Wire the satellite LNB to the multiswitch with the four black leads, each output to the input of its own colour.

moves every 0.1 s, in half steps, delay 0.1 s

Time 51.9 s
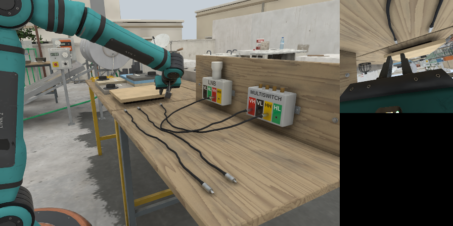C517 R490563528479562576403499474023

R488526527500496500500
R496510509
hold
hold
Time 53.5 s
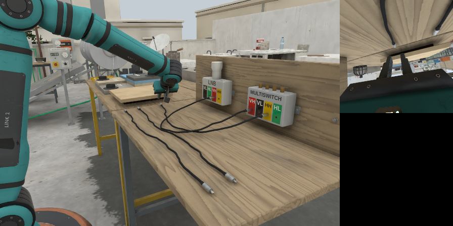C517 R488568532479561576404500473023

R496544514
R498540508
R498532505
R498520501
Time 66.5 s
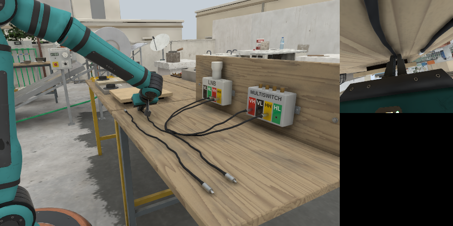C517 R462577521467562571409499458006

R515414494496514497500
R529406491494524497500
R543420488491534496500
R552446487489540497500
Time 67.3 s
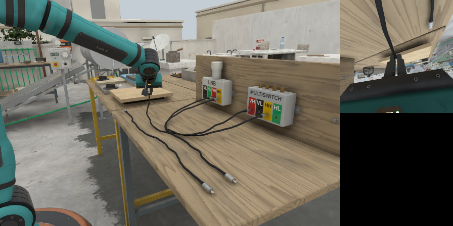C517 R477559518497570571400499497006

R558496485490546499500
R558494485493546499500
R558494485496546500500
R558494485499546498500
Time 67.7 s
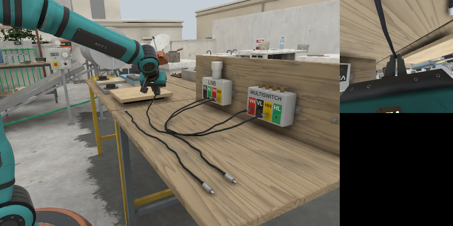C517 R487558515516573566403499525006

R557494483501546497500
R557496483501546497500
R557494483504546498500
R557496483504544495500
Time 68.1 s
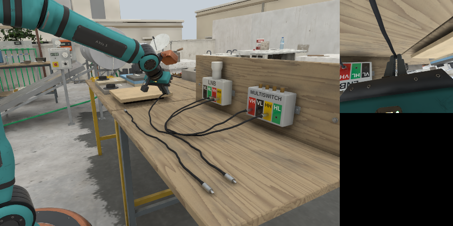C517 R498557513535573559414499551006

R557494483506544494500
R554496482505544493500
R552496483507544492500
R550496484507542492500
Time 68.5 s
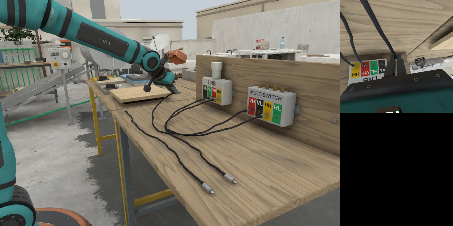C517 R508557510552569550431499573006

R553496489506538490500
R560500493506536490500
R567506498506534490500
R576514506506528490500
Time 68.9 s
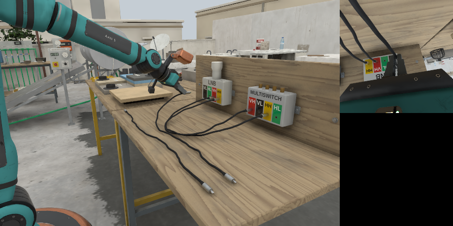C517 R519558509566564539449499586006

R576518513503522494500
R555516513503512496500
R530508509
hold
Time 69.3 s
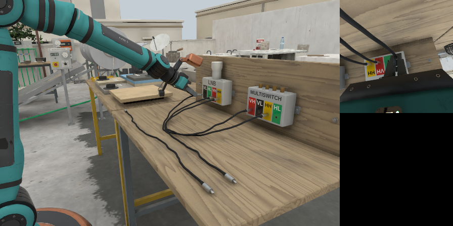C517 R530561511571562534458499591006

R502498499
hold
hold
hold
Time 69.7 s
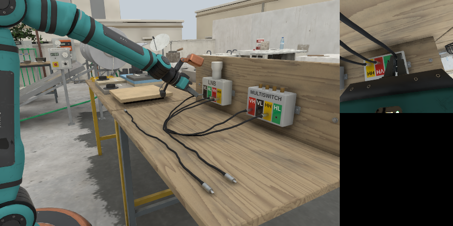C517 R530561511571561534458499591006

hold
R502498499499502498500
R504498500497504499500
R508498502
R509496504
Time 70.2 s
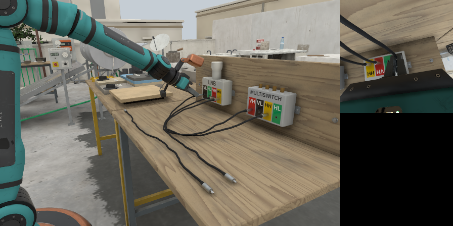C517 R531561512572562532459500591006

R511496503
R511496503
R511496503
R512496505
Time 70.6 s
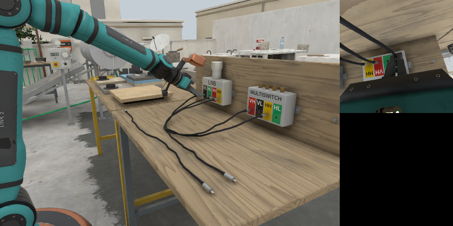C517 R533561513572562532459500591006

R515496506
R517496507
R517496507
hold
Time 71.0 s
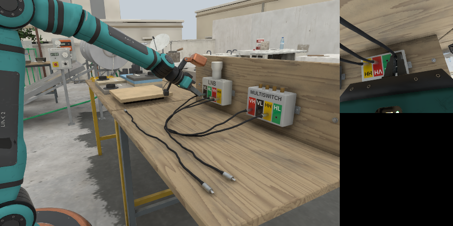C517 R534561513571563531459501591006

hold
hold
R504498500
R498498496
R495498496
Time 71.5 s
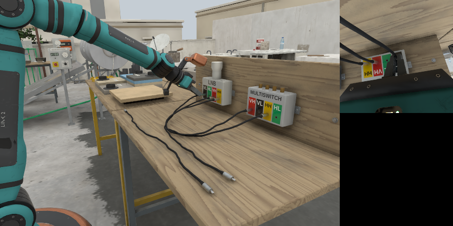C517 R534561513571562531459500591006

R495498496
R495498496
hold
hold
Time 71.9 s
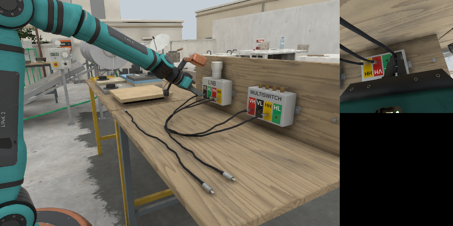C517 R534561513572561532459500591006

R496498497500500500517
R499498498
R496494497
R495490496
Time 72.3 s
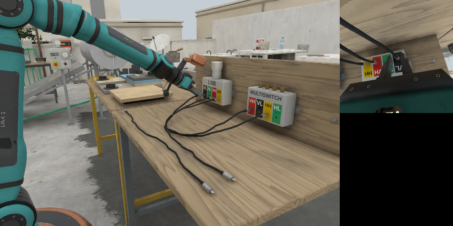C517 R534561513572561532459500591023

R484476488500502500500
R474460478500504500500
R463446449500512500500
R459442420500520500500
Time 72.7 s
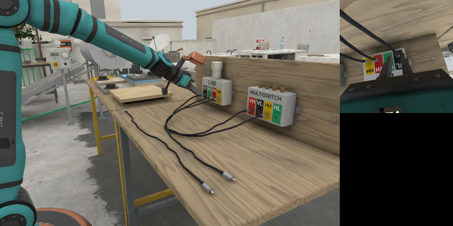C517 R531557511573561531461500592023

R467458393500530500500
R479476377500536500500
R489494367500542500500
R494502364500544500500
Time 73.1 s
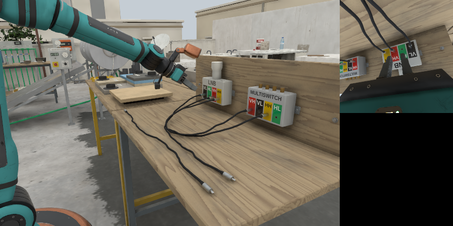C517 R526550492577561517478500598023

R495506361498546501500
R495506361498546501500
R493506362498544501500
R494504364500544500500
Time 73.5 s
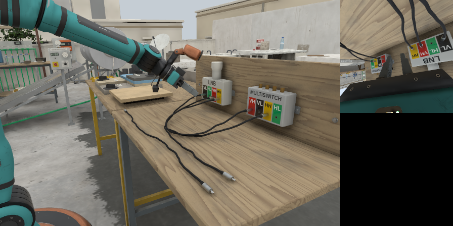C517 R525552467578562496505500600023

R495506361499544498500
R496506363497546499500
R495506361498546501500
R493506362498546501500
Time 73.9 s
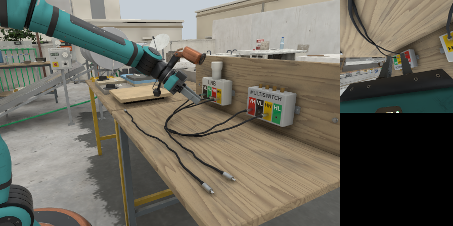C517 R525553443575562475532500595023

R493506362498546501500
R494506364498546501500
R494506364498546501500
R494508364500544500500
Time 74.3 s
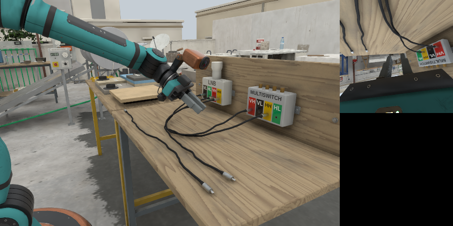C517 R524554419565562456557500582023

R493508365499544498500
R495510366497544499500
R500520370498540501500
R508534377498534501500
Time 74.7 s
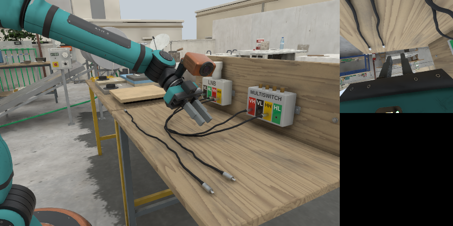C517 R523556395551562440576500565023

R514548397498524501500
R520554419498516501500
R515542448
R510526472
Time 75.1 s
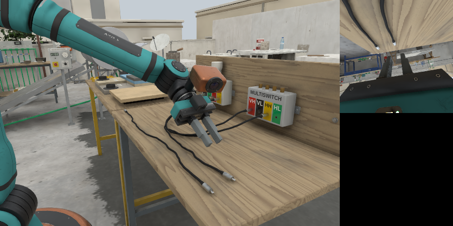C517 R526565377541562433585500553023

hold
R501502497
hold
hold
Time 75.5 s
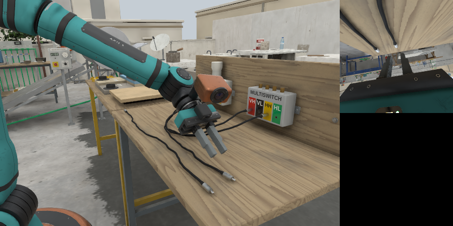C517 R527567375541562433585501553023

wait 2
R499498498
R501506497
R505518493
R506532490
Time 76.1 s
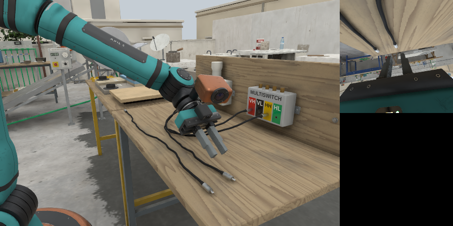C517 R527568375541562433585501553023

R508540489501498497500
R506542490
R502536492
R500526496500500500500
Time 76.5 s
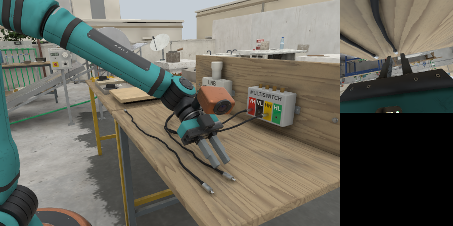C517 R529575373542561433585500553023

R499516498
hold
hold
hold
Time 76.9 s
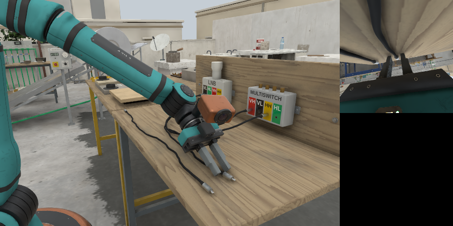C517 R529578372542561433585500553023

R499498498500500500476
hold
hold
hold
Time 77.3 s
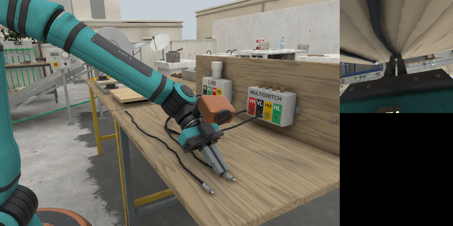C517 R529578372542561433585500553006

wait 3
R498498501
hold
hold
R499472503
R501442506501496502500
R508412519504486503500
R514404534507474505500
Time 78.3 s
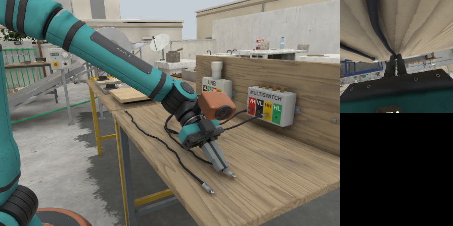C517 R529572373542562434584500554006

R521420548510466506500
R524446557511460508500
R528472560511456508500
R529486562509454509500
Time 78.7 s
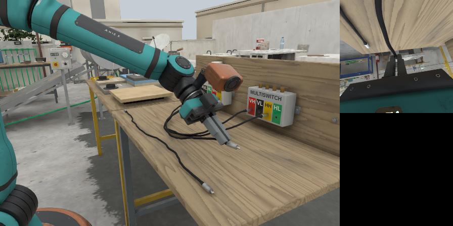C517 R533560382552568448571501571006

R527492563508454507500
R527494563507454508500
R525494564506454506500
R528494564503454505500
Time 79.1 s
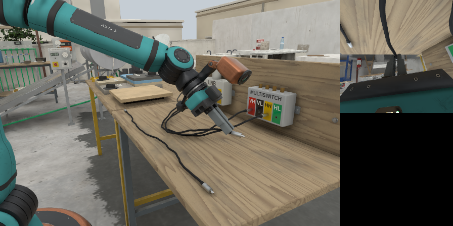C517 R539559393560573467548501588006

R528494564503454501500
R528496564502454499500
R526496565500452496500
R526494565501452493500
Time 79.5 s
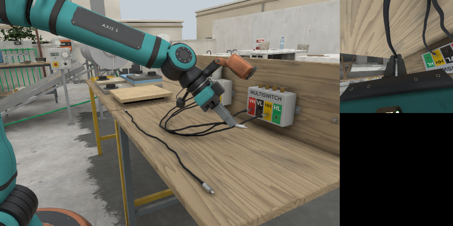C517 R544558404566574485521500598006

R526494565501454493500
R525496564501454490500
R525498562501456490500
R524496560502458487500
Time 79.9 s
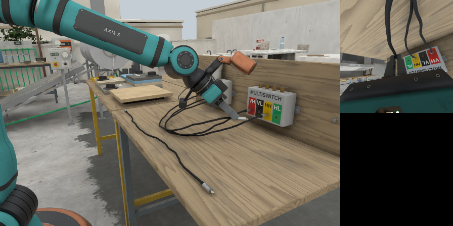C517 R549557416571570505492501600006

R528498560505460488500
R536502562505460488500
R550512562505464488500
R565520560504472491500
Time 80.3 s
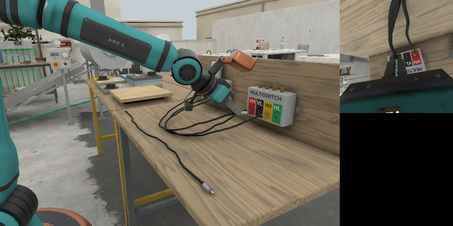C517 R555557427572565524468500595006

R561522549503482494500
R541516530503490496500
R518506513
R505500504
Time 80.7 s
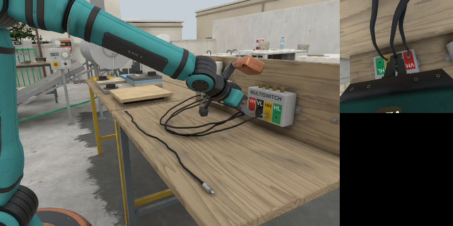C517 R564561435571562533458500591006

hold
hold
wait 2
R502498499
R505498502
